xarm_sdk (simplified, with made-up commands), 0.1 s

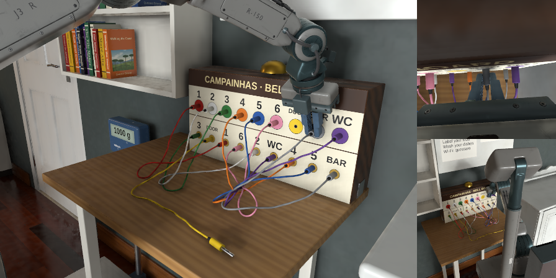R 807 -108 168, 42 8 -90, 19 -98 0, 12. Camera 160 -542 394, 58 75 -32, 79 -61 1
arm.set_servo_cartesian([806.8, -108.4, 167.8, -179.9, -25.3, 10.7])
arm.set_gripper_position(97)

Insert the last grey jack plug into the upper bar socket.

arm.set_servo_cartesian([806.8, -107.4, 166.7, -179.4, -25.5, 10.5])
arm.set_gripper_position(182)
